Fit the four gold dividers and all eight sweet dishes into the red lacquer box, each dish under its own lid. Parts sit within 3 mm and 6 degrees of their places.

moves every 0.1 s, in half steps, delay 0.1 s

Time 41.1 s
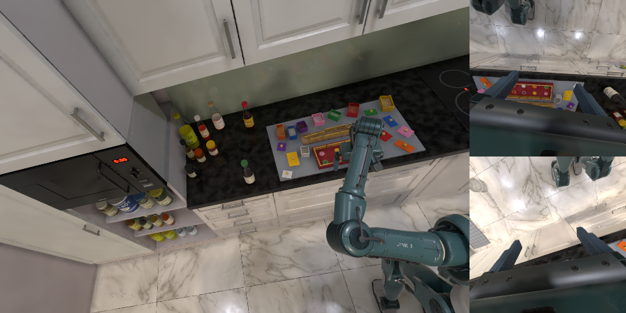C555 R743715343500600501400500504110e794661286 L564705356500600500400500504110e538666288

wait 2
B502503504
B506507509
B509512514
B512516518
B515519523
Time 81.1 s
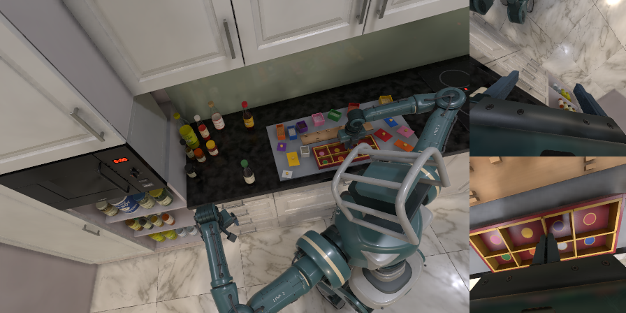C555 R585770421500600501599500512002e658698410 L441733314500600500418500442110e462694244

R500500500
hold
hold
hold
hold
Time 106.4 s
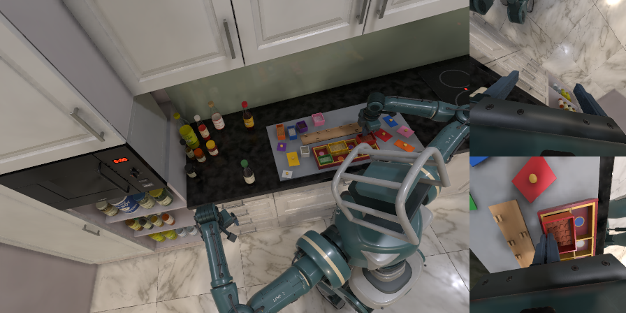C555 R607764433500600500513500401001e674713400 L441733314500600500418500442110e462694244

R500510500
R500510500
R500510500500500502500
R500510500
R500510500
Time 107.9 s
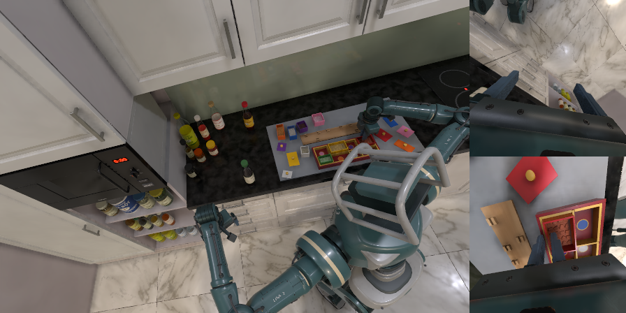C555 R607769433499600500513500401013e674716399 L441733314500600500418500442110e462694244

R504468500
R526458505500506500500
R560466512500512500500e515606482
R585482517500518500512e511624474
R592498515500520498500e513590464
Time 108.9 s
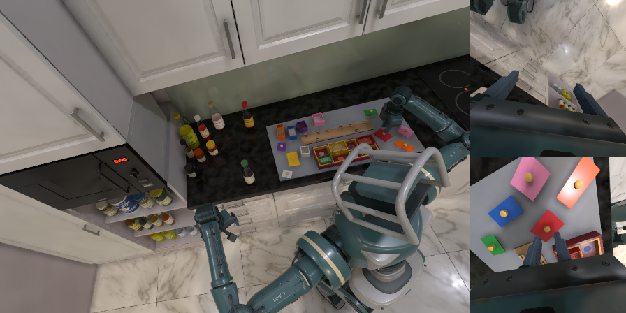C555 R632765437499600499496499400025e681739388 L441733314500600500418500442110e462694244

Re504494496
hold
hold
R500520500
R502540498
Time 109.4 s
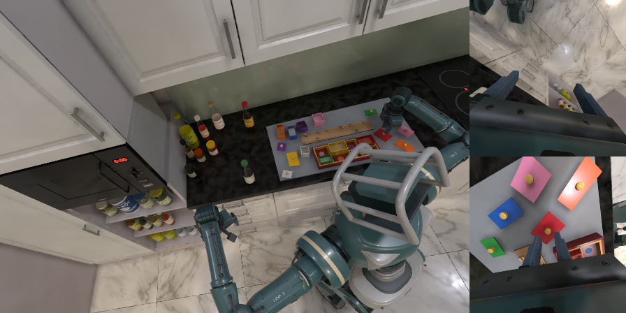C555 R632766437499600499496499400025e682739387 L441733314500600500418500442110e462694244

R504546498
R502536500502500500474e506504488
R500520500
hold
hold
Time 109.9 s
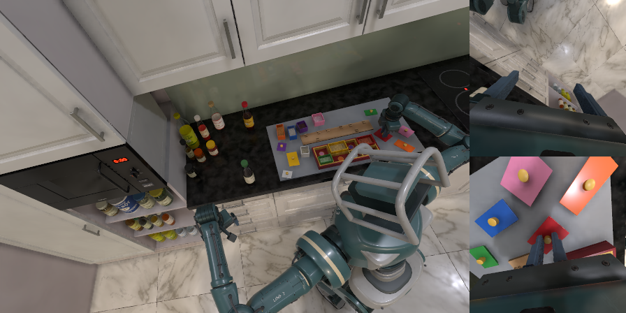C555 R633775436499600500496500400013e683741384 L441733314500600500418500442110e462694244

hold
hold
R500496500
R500480500500496500500
R498462500500488500500
R494450498500470500500
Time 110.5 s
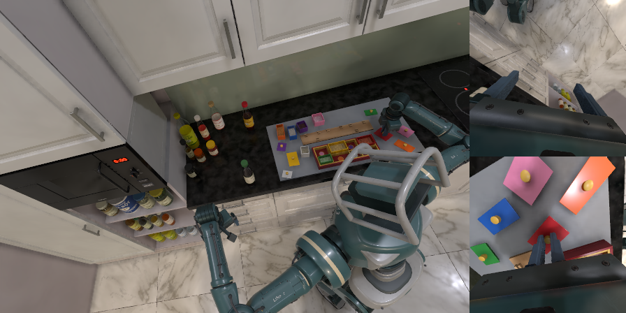C555 R633772436499600500498500400012e683740384 L441733314500600500418500442110e462694244

R488446494500454500500
R478446491500444500500
R466452487500442500500
R455464481500440498500
R447480478500440498500
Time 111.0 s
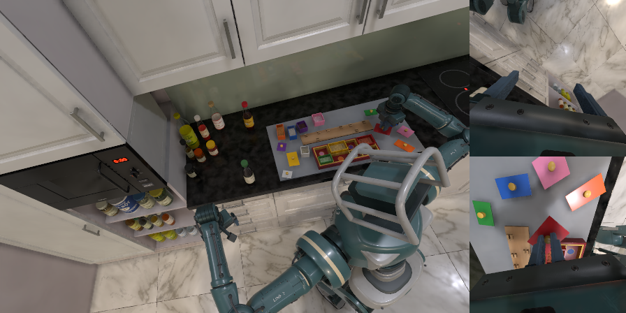C555 R627759434499600500542500409012e681735390 L441733314500600500418500442110e462694244

R443490476498440500500
R441498476498442502500
R443506476500446502500
R449512477500454500500
R466520485500472500500
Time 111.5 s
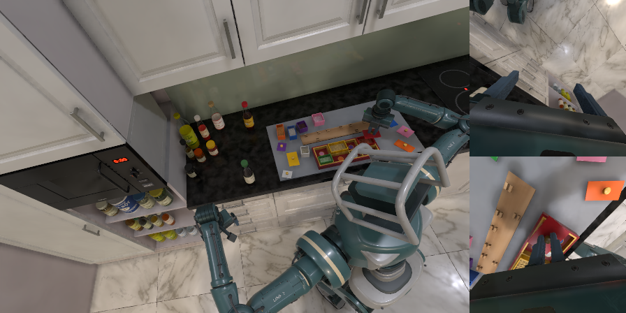C555 R611757428500600500582500443012e677724397 L441733314500600500418500442110e462694244

R480524493500488502500
R492518496
hold
R500502500
hold
hold
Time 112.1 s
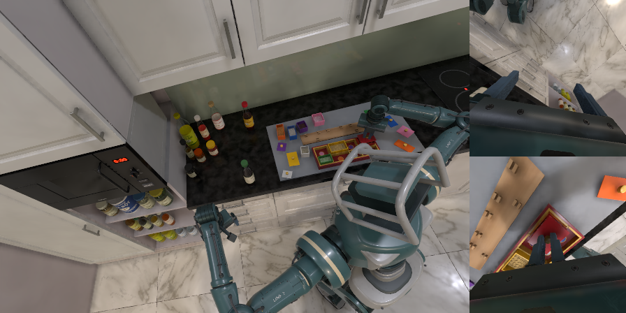C555 R607761427500600500587500451012e676722398 L441733314500600500418500442110e462694244

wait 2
R500502500
R500504500
R500508500
R500510500
R500510500
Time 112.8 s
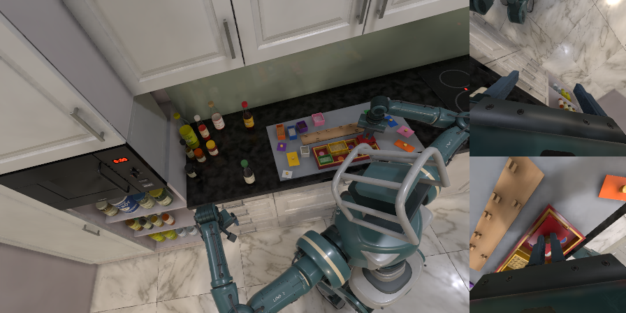C555 R607763427500600500587500451012e676722398 L441733314500600500418500442110e462694244

R500508500
R500510500
R500510498
R500508498
R500502500
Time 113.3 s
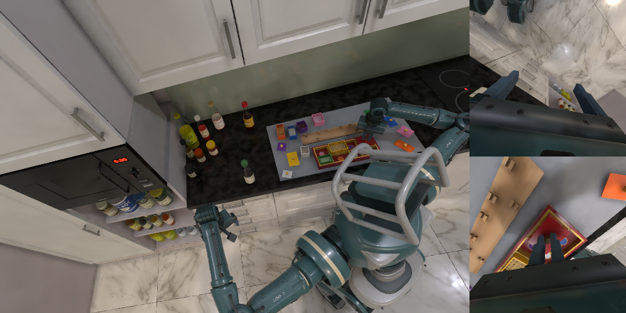C555 R607765426500600500587500451012e676723398 L441733314500600500418500442110e462694244

hold
hold
R500500500500500500514
hold
hold
hold
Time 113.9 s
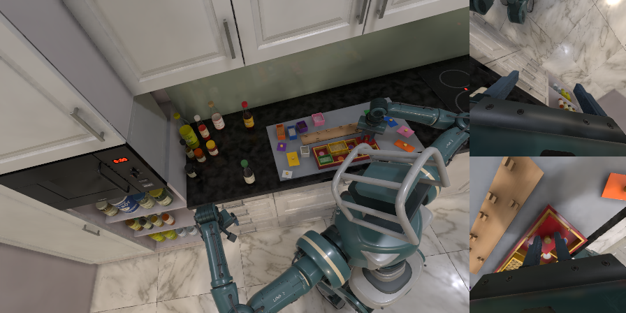C555 R607765426500600500587500451026e676723398 L441733314500600500418500442110e462694244

R502490504
R504472510
R513466536500502500500
R530476571
R541488601500504500500
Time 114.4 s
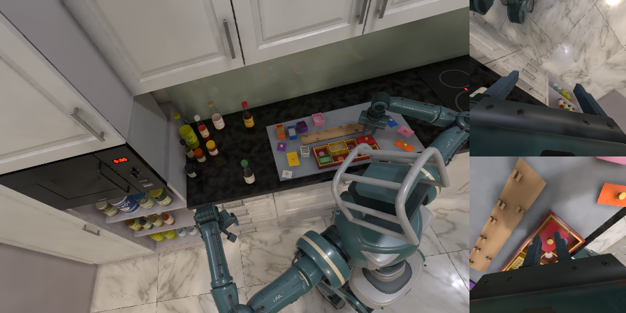C555 R610760432499600500587500450026e676721399 L441733314500600500418500442110e462694244

R547496613
R549500617500504498500
R549502617e473466525
R545508611502504500500e467470529
R543516603
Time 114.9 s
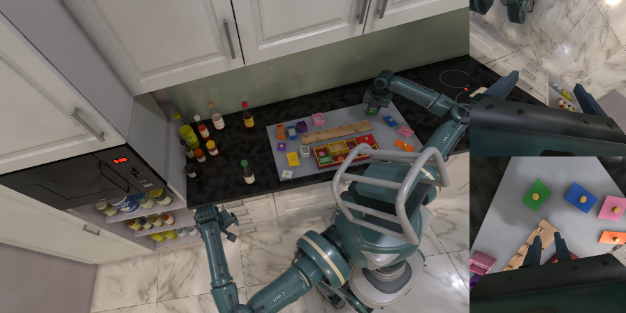C555 R623759461500600499585500448026e671714403 L441733314500600500418500442110e462694244

R534524581
R519532547
R509528522
R502514508
R500504500
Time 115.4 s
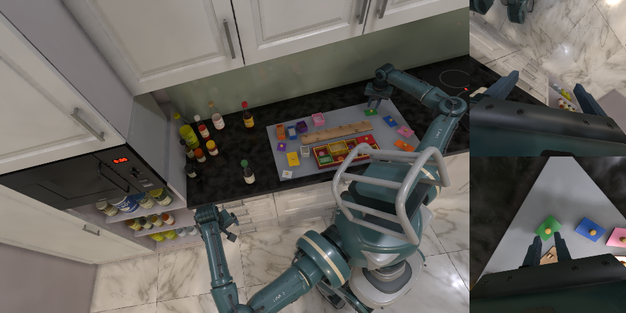C555 R630765476500600500585500447026e664710409 L441733314500600500418500442110e462694244

hold
R500502500
hold
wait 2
R500520500500502500500
R502542500500504500500
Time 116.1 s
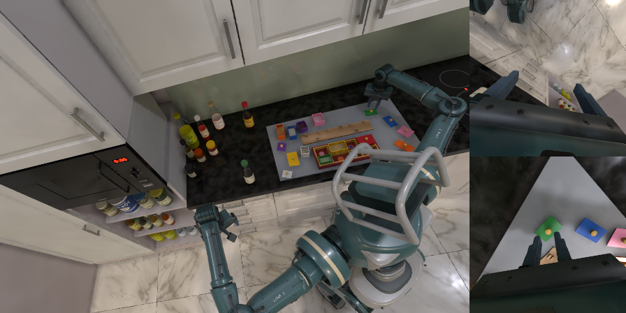C555 R629766476500600500585500447026e664710409 L441733314500600500418500442110e462694244

R502546500
R500536500500502500474
R500520498
hold
R500500500
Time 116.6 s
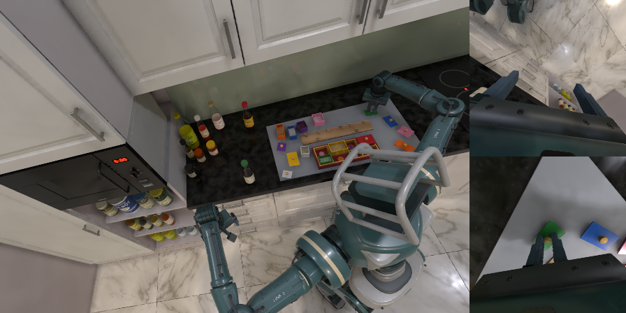C555 R630775476500600500583500445013e664712409 L441733314500600500418500442110e462694244

R500496500
R498478500
R494454496
R477432479500498500500
R457424457500496500500
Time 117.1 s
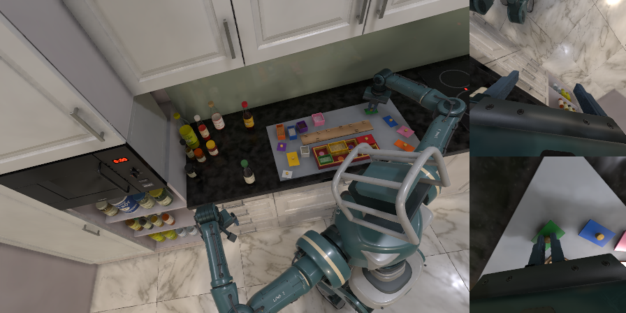C555 R629770475500600500583500445012e664711409 L441733314500600500418500442110e462694244

R436438436500496500500
R422462424
R413482415498496500500
R413494415498494500500
R411500413
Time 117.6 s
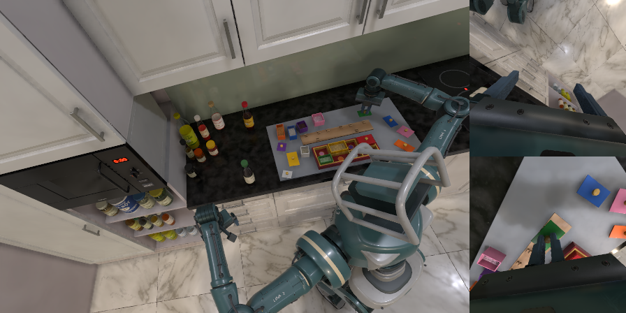C555 R611756459500600501585500448012e666708407 L441733314500600500418500442110e462694244

R409500413498496500500
R411500413498496502500
R411502411498496502500
R409502411498496502500
R409502413498496500500e433456522
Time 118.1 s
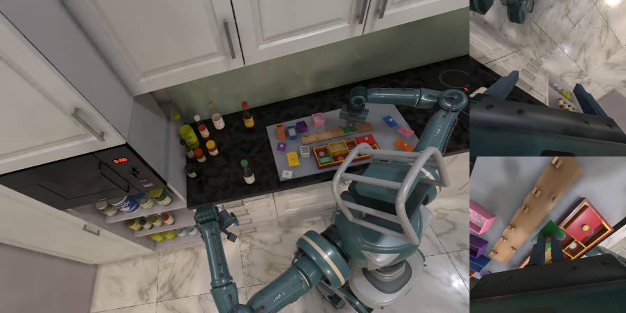C555 R588756436500600500587500451012e658699410 L441733314500600499418500442110e462694244

R409502413500496500500
R409504415500496502500
R416508420498496502500
R426512428
R448520450
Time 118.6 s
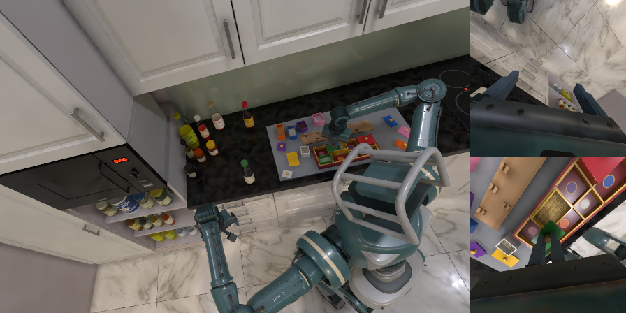C555 R564757414500600501589500454012e637687415 L441733314500600500418500442110e462694244

R473524473
R490518490
R496508498
hold
hold
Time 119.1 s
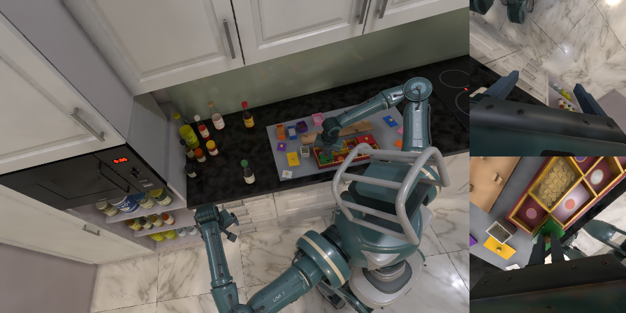C555 R556761407500600500589500455012e628684416 L441733314500600500418500442110e462694244

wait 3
R500502500
R498506500
R498508500
R498508500
R500508500
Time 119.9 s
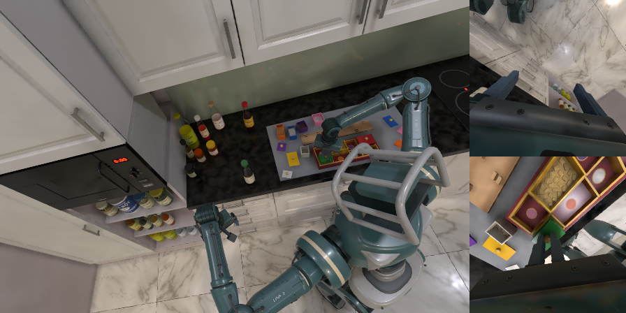C555 R556762407500600500589500455012e627685416 L441733314500600500418500442110e462694244

R500510500
R500510500
R502508500e502510504
R502510500
R500500500
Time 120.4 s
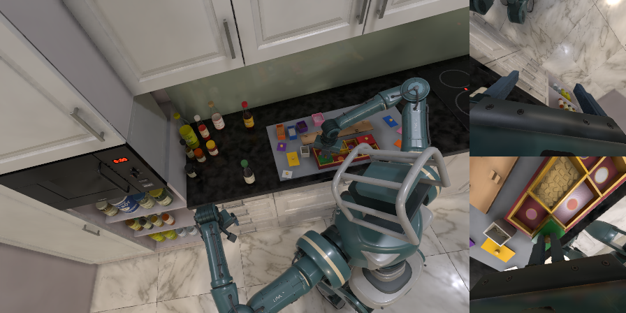C555 R556764407500600501589501455012e627686417 L441733314500600500418500442110e462694244

hold
hold
hold
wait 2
R502500500
R504500498500498500500
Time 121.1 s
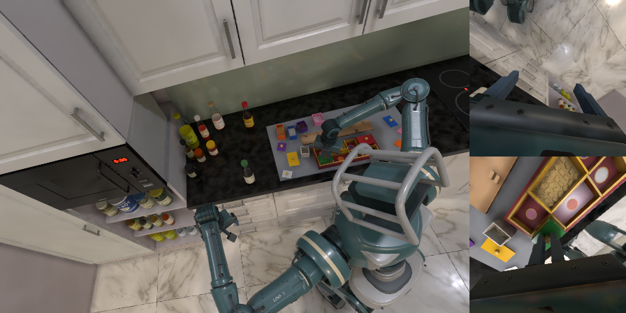C555 R556764407500600500589500455012e627686417 L441733314500600500418500442110e462694244

R504502496
R498502498
R494500500
R494500504
R500500506
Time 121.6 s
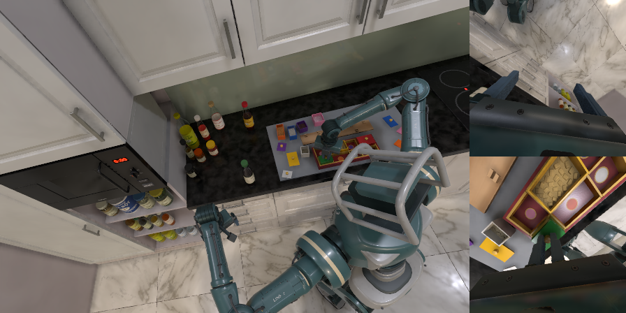C555 R556764407500600500589500455012e627686417 L441733314500600500418500442110e462694244

R504500504
R506500502
R504500498
R502500496
R498502496
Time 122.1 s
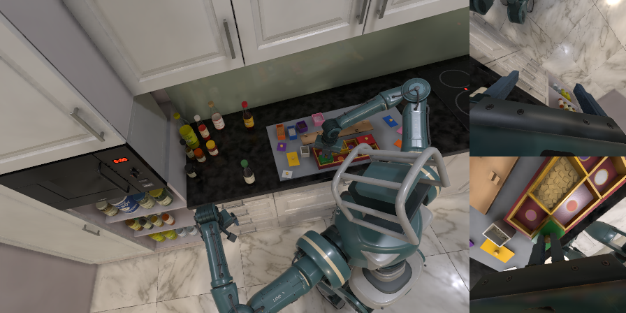C555 R557764407500600500589500455012e628686417 L441733314500600500418500442110e462694244

hold
R498506500
R498506502
hold
hold
